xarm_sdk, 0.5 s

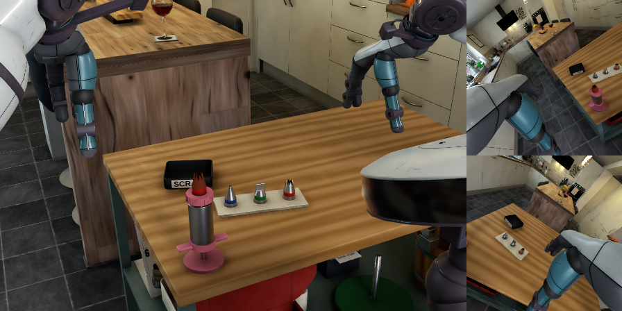R 651 -240 273, 0 0 -100, 100 0 0, 119, tips 21 -14 152, 30 130 154, 6 130 155. L 602 302 364, 0 0 -100, -100 0 0, 119, tips 21 14 152, 30 -130 154, 6 -130 154. Camera -120 368 647, 83 -34 -44, -39 -92 -3
right.set_servo_cartesian([650.6, -240.3, 272.7, -180.0, 0.0, 90.0])
right.set_gripper_position(850)
right.move_thumb(21.2, -13.5, 151.9)
right.move_index(30.0, 129.5, 153.6)
right.move_middle(5.7, 130.2, 154.5)
left.set_servo_cartesian([601.8, 302.3, 363.7, 180.0, 0.0, -90.0])
left.set_gripper_position(850)
left.move_thumb(21.4, 13.7, 151.9)
left.move_index(29.9, -129.6, 153.6)
left.move_middle(5.8, -130.1, 154.5)

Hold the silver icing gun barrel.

right.set_servo_cartesian([654.1, -214.0, 271.7, -180.0, -0.1, 86.0])
right.set_gripper_position(749)
right.move_thumb(21.3, -3.1, 153.1)
right.move_index(30.0, 119.1, 154.8)
right.move_middle(5.7, 119.4, 154.5)
left.set_servo_cartesian([607.6, 296.0, 341.2, 180.6, -4.7, -89.0])
left.set_gripper_position(750)
left.move_thumb(21.5, 3.2, 153.0)
left.move_index(29.9, -119.2, 154.8)
left.move_middle(5.8, -119.4, 154.5)
